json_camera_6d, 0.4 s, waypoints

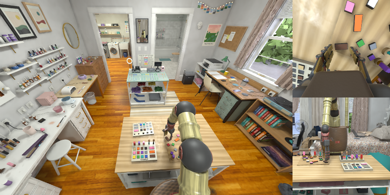R 246 442 1106, 0 80 61, 51 52 -69, 63. Base. Camera 1092, 0 -79 -61
{"arm": {"position": [0.246, 0.442, 1.106], "rotation": [0.861, -0.310, 0.404, 0.509, 0.520, -0.686], "gripper": 0.063}, "base": [0.000, 0.000, 0.000]}

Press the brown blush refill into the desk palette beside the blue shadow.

{"arm": {"position": [0.244, 0.466, 1.124], "rotation": [0.856, -0.315, 0.410, 0.517, 0.519, -0.681], "gripper": 0.063}, "base": [0.000, 0.000, 0.000]}
